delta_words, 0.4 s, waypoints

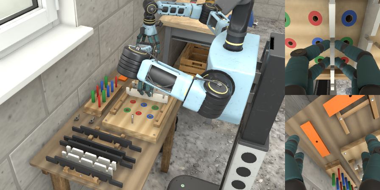R 59 696 1383, 0 100 0, 63 0 -78, 112, tips 19 -66 131, 19 66 131, -19 66 131, -19 -66 131. L 54 787 1099, 4 100 -1, 37 0 93, 2, tips 19 9 130, 19 -10 130, -19 -9 131, -19 9 130. Base. Camera 836, 3 59 81, 100 -4 0

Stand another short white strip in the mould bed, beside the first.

R right 0t500500500i500500500m500500500r500500500 L right 1 down 9 tipaway 1 tipleft 3 close 2t500487494i500521489m500522488r500480489 B500500500
